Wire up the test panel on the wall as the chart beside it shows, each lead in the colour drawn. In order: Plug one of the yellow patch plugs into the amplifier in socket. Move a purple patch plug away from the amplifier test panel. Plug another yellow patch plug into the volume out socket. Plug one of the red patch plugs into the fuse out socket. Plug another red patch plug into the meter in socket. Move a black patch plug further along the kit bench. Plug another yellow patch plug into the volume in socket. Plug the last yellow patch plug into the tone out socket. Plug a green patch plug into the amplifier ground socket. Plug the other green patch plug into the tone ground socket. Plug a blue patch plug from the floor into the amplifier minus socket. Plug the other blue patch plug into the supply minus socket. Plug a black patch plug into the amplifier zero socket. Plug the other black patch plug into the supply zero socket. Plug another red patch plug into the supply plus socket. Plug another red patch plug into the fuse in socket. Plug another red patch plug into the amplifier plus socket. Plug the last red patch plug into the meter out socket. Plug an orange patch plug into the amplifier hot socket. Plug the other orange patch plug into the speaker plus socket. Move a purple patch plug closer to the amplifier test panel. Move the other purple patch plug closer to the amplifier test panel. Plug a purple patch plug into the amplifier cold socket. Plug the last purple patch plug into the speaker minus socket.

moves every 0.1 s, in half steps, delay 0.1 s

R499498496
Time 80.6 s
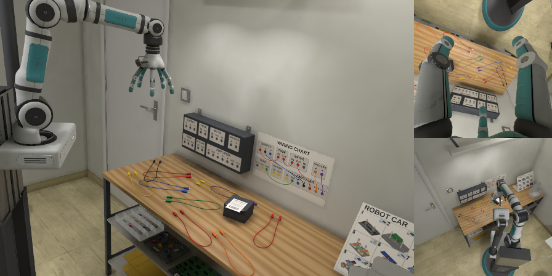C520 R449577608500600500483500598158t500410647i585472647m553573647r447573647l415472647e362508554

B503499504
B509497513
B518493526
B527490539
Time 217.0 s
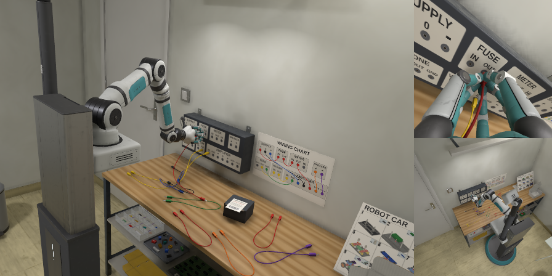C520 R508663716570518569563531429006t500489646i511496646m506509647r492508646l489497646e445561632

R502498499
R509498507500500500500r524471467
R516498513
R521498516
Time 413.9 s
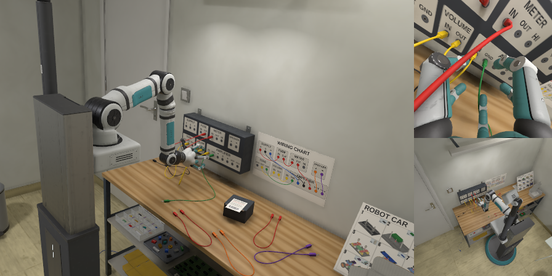C520 R508687688569524568562530427077t500451646i543486646m527537646r474537646l457486647e455571630

R460478457494500507500
R461478459494500507500
R462480461494500507500
R468484467496500506500
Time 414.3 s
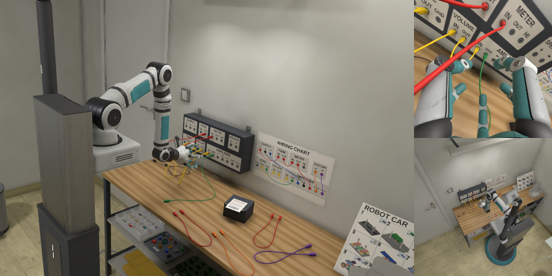C520 R499683679567531567560529426074t500455646i543486646m527537646r473536646l457486647e451561629

R478488476497500503500
R489494487
R496498495498500501500
R501498497
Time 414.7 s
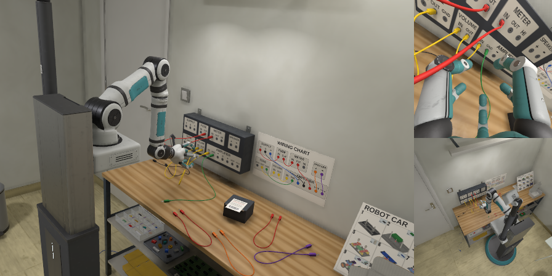C520 R495681675567534566560529425074t500455646i543486646m527537646r473536646l457486647e450558628

hold
hold
hold
R492498490t500498500i502499500m501502500r499502500l498499500
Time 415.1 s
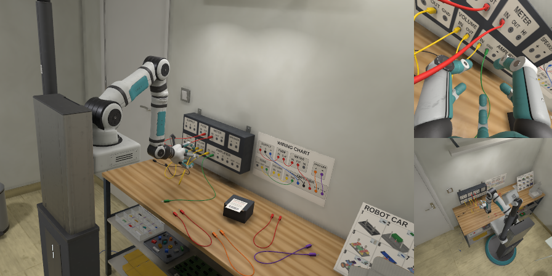C520 R495681675567534566560529425074t500455646i543486646m527537646r473536646l457486647e450558628

R481498479t500496500i504499500m502503500r498503500l496499500
R472498470
R465498464
R462498463499500503500
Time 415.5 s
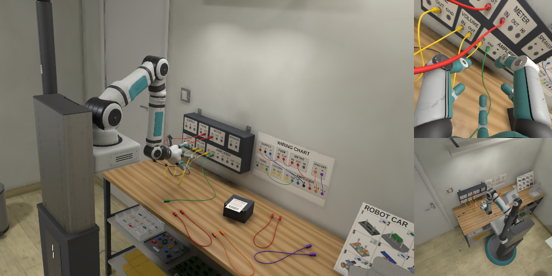C520 R489681669567534566560529425081t500451646i546485646m528539646r472539646l454485646e448558629

R462496463494500507500
R464494460490500512500
R464494460487502516500
R464494462485502516500
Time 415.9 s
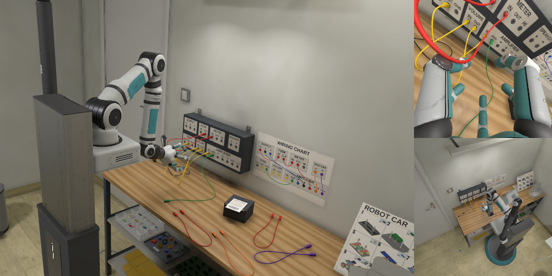C520 R481681661564545563557528423081t500451646i547485646m528539646r472539646l453485646e444551627

R462494463483500517500
R464494462483500517500
R467494463485500516500
R474494471488500513500
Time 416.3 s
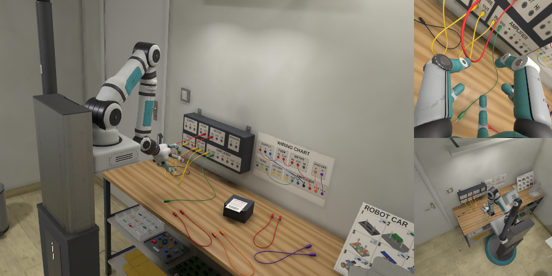C520 R473680653557560556553525419081t500451646i547485646m528539646r472539646l453485646e439541622

R482496481493500509500
R492498490
R499498496498500501500
hold
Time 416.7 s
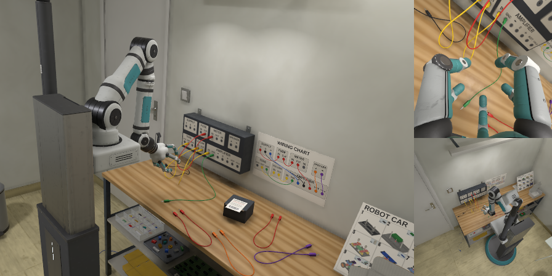C520 R470680651555564554553524418081t500451646i547485646m528539646r472539646l453485646e437538620

hold
hold
hold
hold
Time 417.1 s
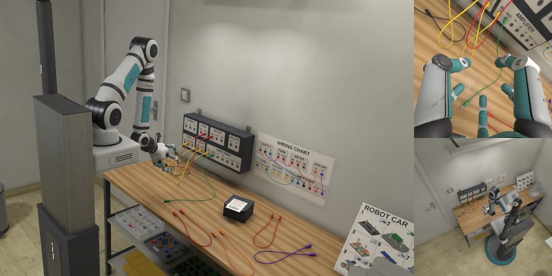C520 R470680651555564554553524418081t500451646i547485646m528539646r472539646l453485646e437538620

R503498497491494499500i499500500m500499500l501500500
R507500495480486497500t500504500i496501500m498496500r502497500l504501500
R508500493471478496500t500507500i493502500m496494500r504494500l507502500
R510500492464470496500t500510500i490503500m494492500r506491500l510503500
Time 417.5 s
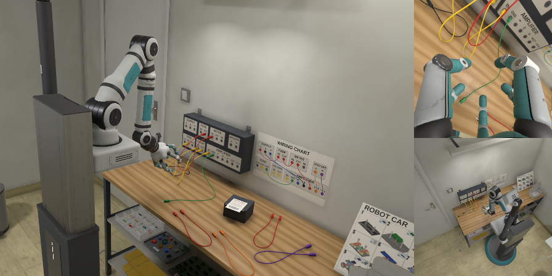C520 R471681650551570550561511422075t500454646i544486646m527536646r473537646l456486647e438535617

R514500492458464497500t500511500i489504500m493491500r507491500l511504500
R514500491456460497500t500511500i489504500m493491500r507491500l511504500
R513502489458456501500t500505500i496502500m497497500r503497500l504501500
R514504491458452503500t500510496i484505494m490487494r510487494l516505494
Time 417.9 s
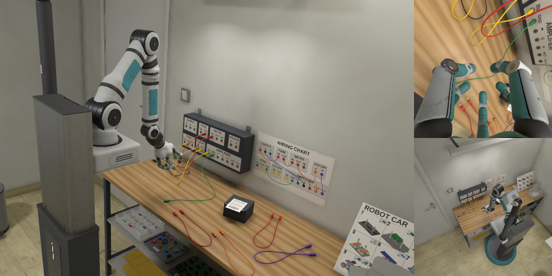C520 R474682648539584538582487444051t500467646i532490647m520527647r480527646l468490647e441529609

R514506492462450506500t500500501i499500500m499499500r500499500l501500500
R514508491464450507500t500502501i498501501m499498501r501498501l502501501
R514508491467450510500i503499502m502503502r498502502l497499502
R514510491472450511500t500516493i479507490m487482490r513482490l522507490
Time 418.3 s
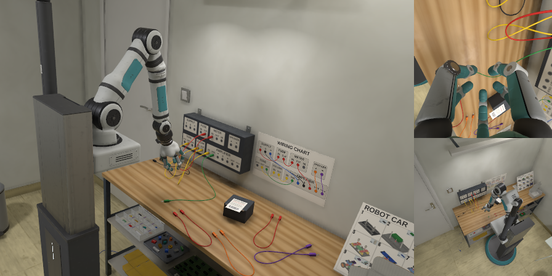C520 R476684647522594525597482484044t500469646i528491646m517524646r482524646l472491646e444528605

R512510491478458510500t500501500i500500501m500500501r500500501l501500500
R508508493485466510500t500506498i492502497m495493497r505494497l508503497
R506506493489470511500t500493504i510496505m507509505r494509505l489497505
R508508493488466513500
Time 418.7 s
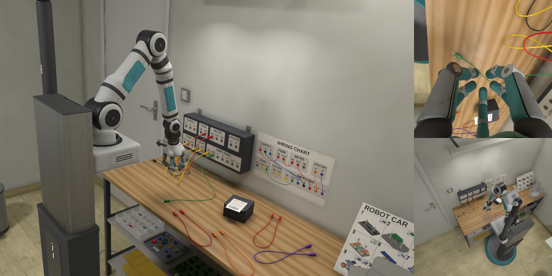C520 R478686645509598516598489515029t500476645i521493644m513518644r487518644l480494644e449530605

R510512492485456516500t500495502i507498503
R514516491486448520500
R514518492490444523500l499499500
R514518492491444527500
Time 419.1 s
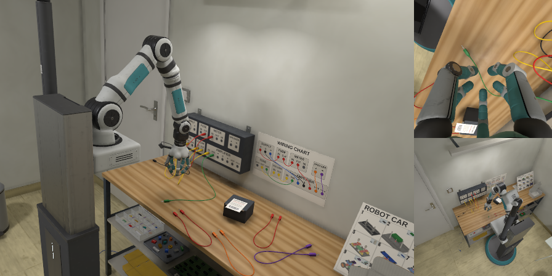C520 R480690644489599506586506551042t500471647i527491647m517524647r483523647l472491647e456537607

R514520491494444528500
R514522491498446529500
R512522491501448530500
R512522491503448531500
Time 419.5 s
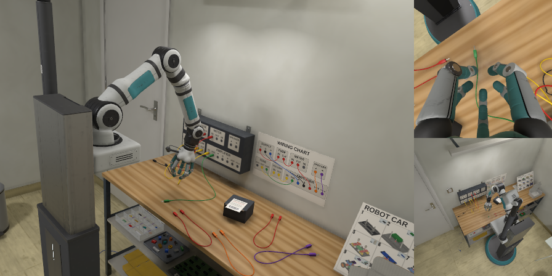C520 R483695642467594494554524580042t500471647i527491647m517524647r483524647l472491646e465548610

R512524493506448532500
R512526493508448533500
R512530491511450534500
R510530492512456532500
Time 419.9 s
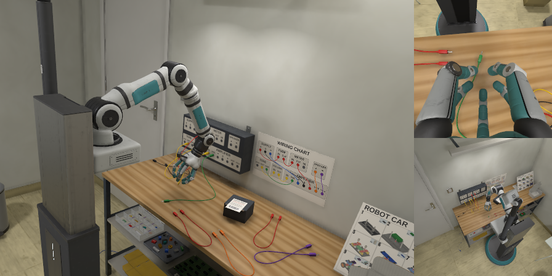C520 R485701641449584482511528595042t500471647i527491647m517524647r483524647l472491646e473565613

R508530493511464528500
R506526493510474522500
R502522495508484514500
R500514496503492507500
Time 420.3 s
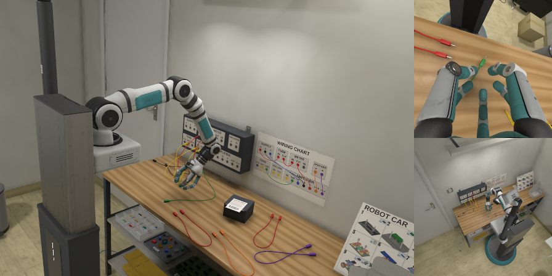C520 R486707640440576475486521597042t500471647i527491647m517524647r483524647l472491646e477578614

hold
hold
hold
hold
hold
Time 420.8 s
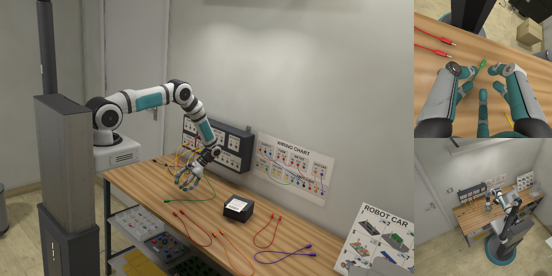C520 R486708639439575475485521597042t500471647i527491647m517524647r483524647l472491646e477580614

R500500500
hold
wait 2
R485510493
R467522487502504499500
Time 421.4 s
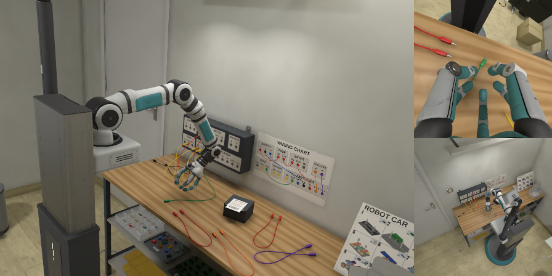C520 R486708640439575475485520597042t500471647i527491647m517524647r483524647l472491646e477580615

R452534480502506499500
R445540478500506500500
R445542478500506500500
R452540482500506500500
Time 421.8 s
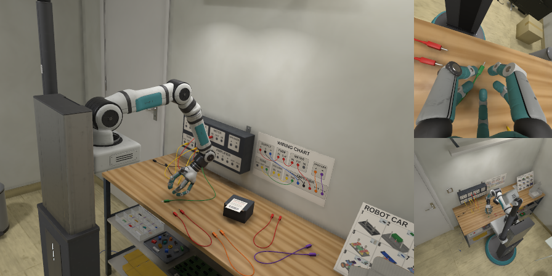C520 R475716636438575478489520597042t500471647i527491647m517524647r483524647l472491646e476581616

R469534486
R484528491
R494520496
R497514497
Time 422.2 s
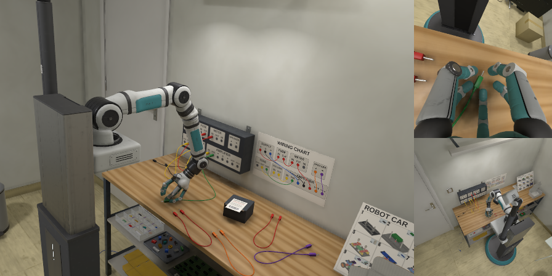C520 R469724633438575479491520598042t500471647i527491647m517524647r483524647l472491646e476585617

hold
Rr497501501l497501501
R497502497
R497502497500500500500r496502502l496501502
Rr495502502l495502502
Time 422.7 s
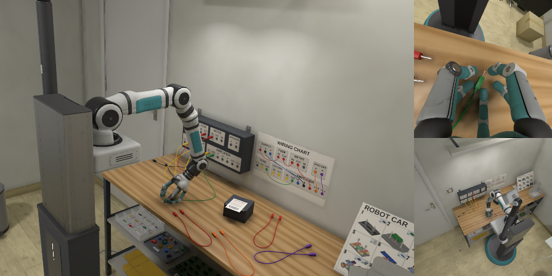C520 R469725634438576479491520598041t500471647i527491647m517524647r486523646l475490645e476585617

Rt500493500i508498500m504506500r505491501l510505501
Rr504489501l510506501
Rt500494500l509507500
Rl509507499
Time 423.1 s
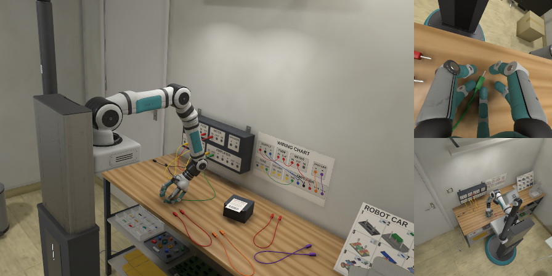C520 R469725633438576479491520598044t500465647i533490647m520528647r489517647l481493647e476586617

Rr501493499l509508499
Rr501493499l509509499
Rl508510498
hold
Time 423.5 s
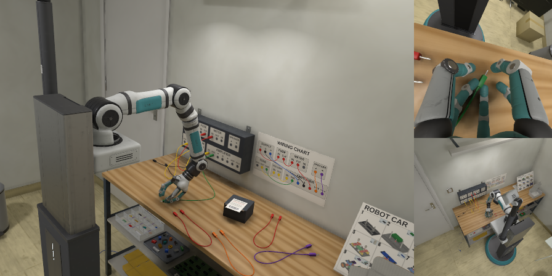C520 R469725633438575479491520598045t500463647i535489647m521530647r492517649l486494650e476586617

hold
hold
Rr508481490l512505492
Rr509480489
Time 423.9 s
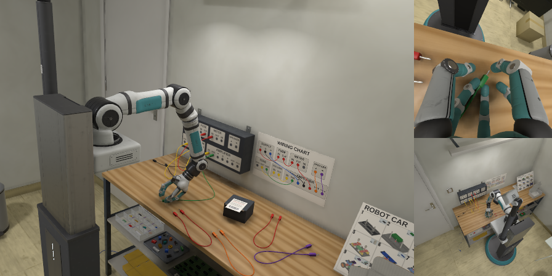C520 R469725633438575479491520598046t500463647i535489647m521530647r492518649l488495650e476586617

Rr507482490l510506493
Rr500488495l503511497
Rr497490497l502512497
hold
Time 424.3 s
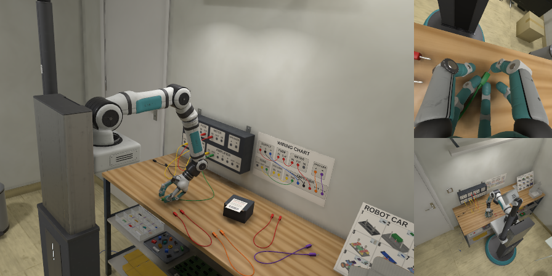C520 R469725633438575479491520598041t500464647i535489647m521530647r500512645l493490647e476586617

Rr496490497l504511496
hold
hold
R499484498
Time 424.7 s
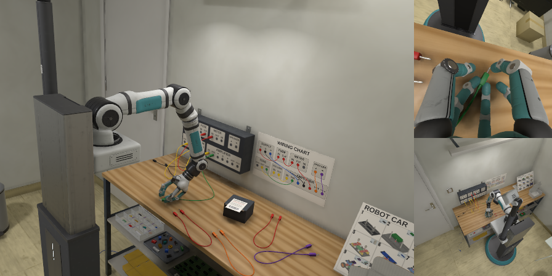C520 R469725633438575479491520598041t500464647i535489647m521530647r499513646l492491647e476586617

R499468498
R499454498
R501444497
R501442497
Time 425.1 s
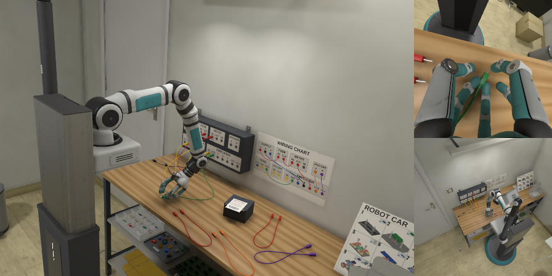C520 R469718633438576479491520598041t500464647i535489647m521530647r499513646l492491647e475577616

R499446498
R499458498
R499472496
R499486496
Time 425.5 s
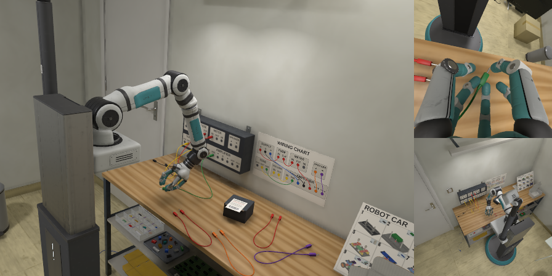C520 R469707633438576479491520598041t500464647i535489647m521530647r499513646l492491647e473569615

hold
hold
Rr501488495l508509494
Rr506479486l514512489
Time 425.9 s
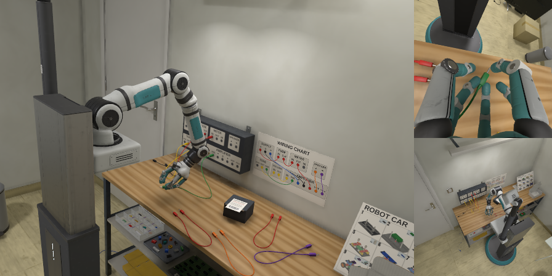C520 R469706633438575479491520598041t500464647i535489647m521530647r499513646l492491647e473569615

Rl513512490
Rr502482489l510513491
Rr497484493l506515494
Rr496485494
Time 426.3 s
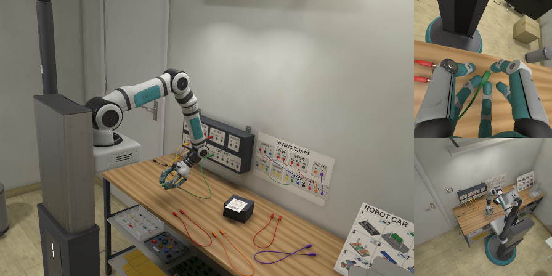C520 R469706633438575479491520598040t500464647i535489647m521530647r504510642l497489644e473569615

hold
hold
hold
R496500506503512501500
R492500514507528502500
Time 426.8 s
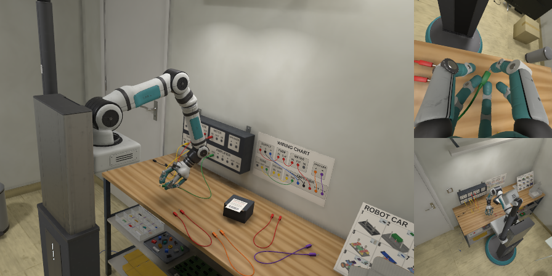C520 R469707634438575480493520598040t500464647i535489647m521530647r504510643l496489644e473569614

R486502520510542503500
R483504528510552505500
R481508535508560505500
R481512539504566505500
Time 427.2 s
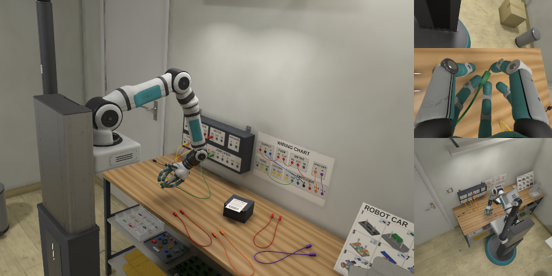C520 R465708640433574507526514596040t500464647i535489647m521530647r504510643l496489644e476567610

R478516545501566504500
R476520550498566501500
R477526552493564498500
R476530550489558498500
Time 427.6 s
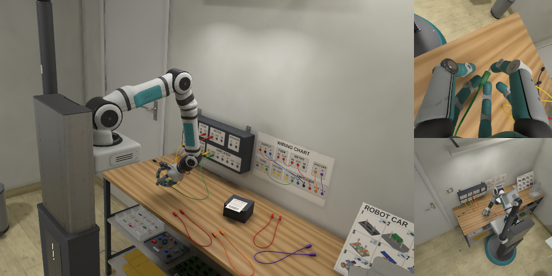C520 R461712652444573538568516571040t500464647i535489647m521530647r504510643l496489644e475568612

R478534538489548498500
R482536526490536497500
R490534514494520496500
R496530506497510497500
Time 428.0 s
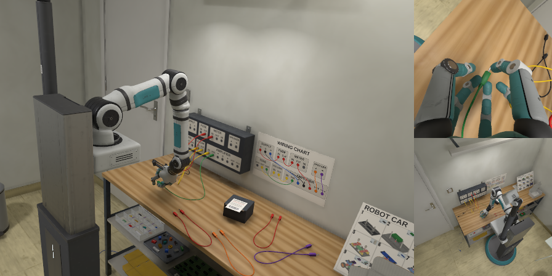C520 R457720660459578547588519544040t500464647i535489647m521530647r504510643l496489644e470571619

R498522501
R499512498
R499504498
hold
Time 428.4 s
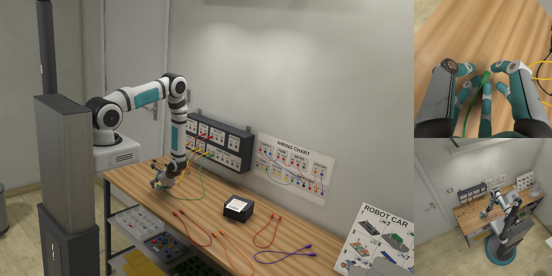C520 R457725661461579548589519542040t500464647i535489647m521530647r504510643l496489644e471574620

hold
hold
Rt500508500i492502500m495493500r494509501l490497501
hold
Rr494509501l490496501
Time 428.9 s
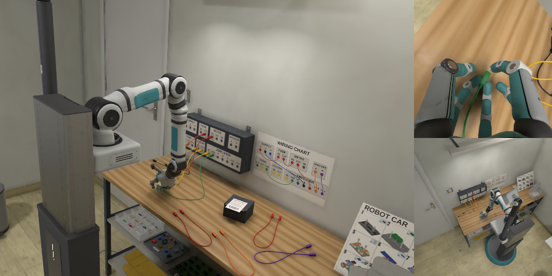C520 R457725661461579548589519542037t500467647i532490647m520527647r501513643l492489645e470574620

Rr493508500l490497500
Rr489507501l488501500
Rr486507502l486502501
Rr489504503l489503502
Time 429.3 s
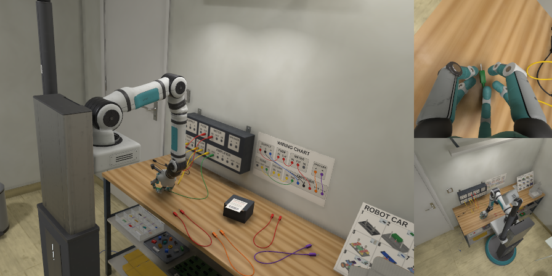C520 R457725661461579548589519542038t500471647i527491647m516523647r492522644l480487645e470574620

Rl493502501
Rr495501502l497502501
hold
Rl498503501
Rl497503501
R499498496l496504501
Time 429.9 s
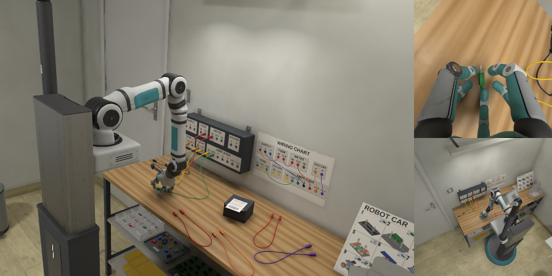C520 R457724661461579548589518542040t500471647i527491647m516523647r486523645l472490647e470574620

R499484498l495503501
R499470498498498501500
R499458496496496500500l500498500
R498454494491492499500l502497500
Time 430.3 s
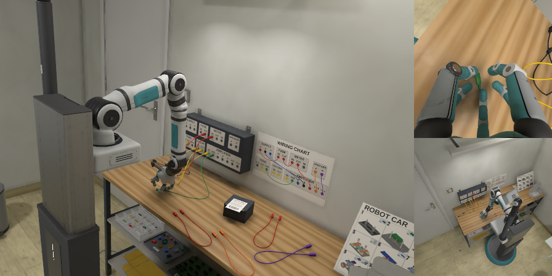C520 R457719661461580546588519543042t500471647i527491647m516523647r483524646l468493647e469568619

R497460493483486496500l503498499
R498470490476482492500l502499499
R503478490471478485500
R505484490471478479500
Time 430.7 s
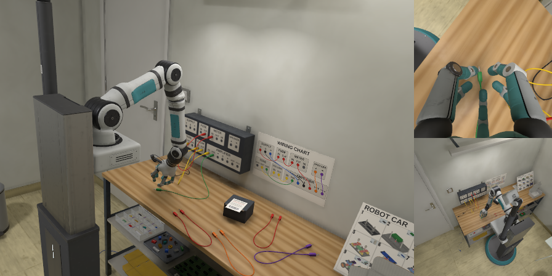C520 R457712659462589526584521551042t500471647i527491647m516523647r483524646l471491646e462559620

R507486489474480471500
R508486486477480466500
R509484484486482463500
R511482483495484459500
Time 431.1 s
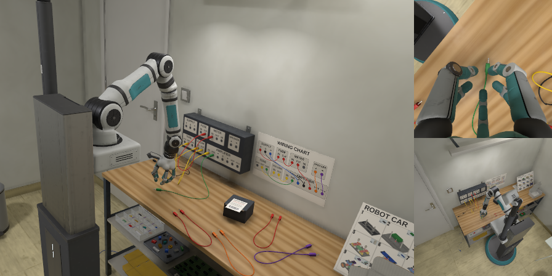C520 R459710656483598507579509560042t500471647i527491647m516523647r483524646l471491646e452551623

R510482481507486461500
R509484479513486465500
R510486475514490469500
R509488478517492477500
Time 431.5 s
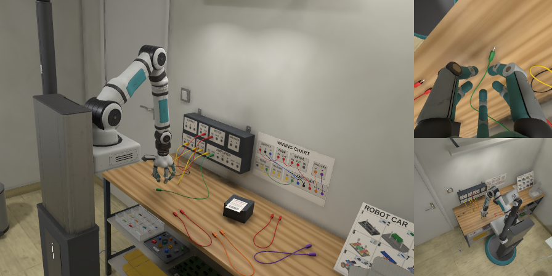C520 R462706652509599514572484567042t500471647i527491647m516523647r483524646l471491646e445545622

R509492478518494485500
R511490479519498488500
R511492479524502495500
R506494483527506505500
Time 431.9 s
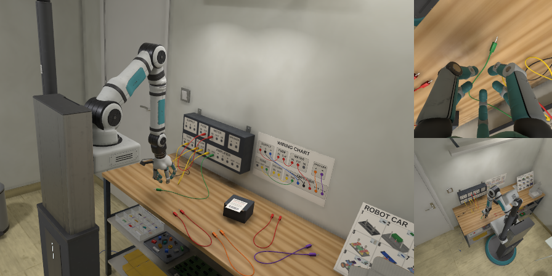C520 R465704649517594530569467564042t500471647i527491647m516523647r483524646l471491646e448544620

R505496485527510515500
R506498487526512524500
R507500489525514531500
R505500490524516536500
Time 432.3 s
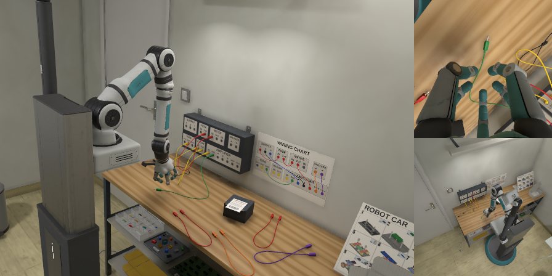C520 R466704647505588547580469551042t500471647i527491647m516523647r483524646l471491646e459547614

R505500490524514540500
R507502489521512543500
R507500489519508544500
R505500490514504544500
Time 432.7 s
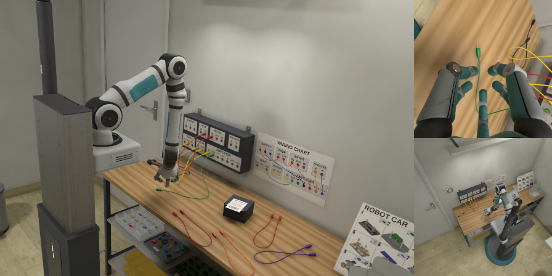C520 R466704646483578561592489539042t500471647i527491647m516523647r483524646l471491646e473553605

R505504490508498544500
R504506488505492541500
R503510486502490533500
R504514488497490527500
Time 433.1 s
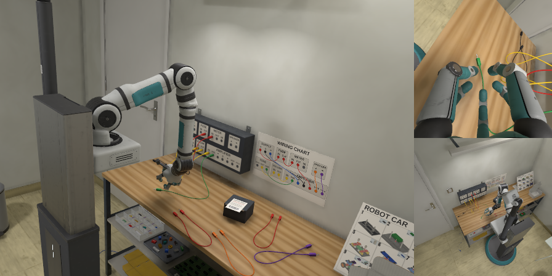C520 R467705644459567562589516542042t500471647i527491647m516523647r483524646l471491646e482562598

R503514490497492516500
R500510494498496507500
hold
R499500498
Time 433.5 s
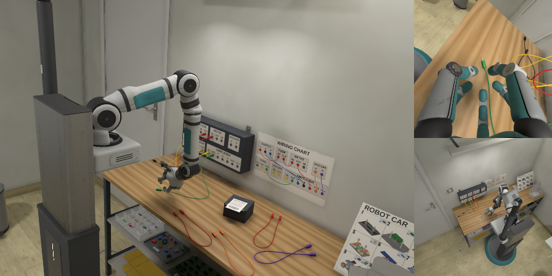C520 R467707642451564559586524545042t500471647i527491647m516523647r483524646l471491646e484567598

hold
hold
R496502506500492500500
R492508514500484500500
R489512521500478500500
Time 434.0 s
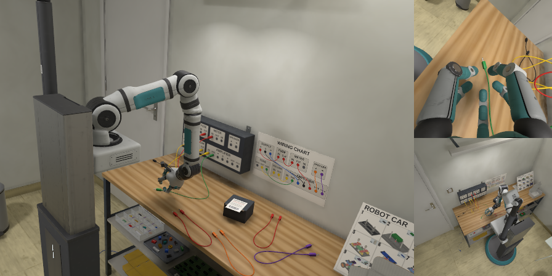C520 R466708644448564556583523550042t500471647i527491647m516523647r483524646l471491646e484568600

R486514526500472500500
R485516529500470500500
R485518527500470500500
R485516527500470500500
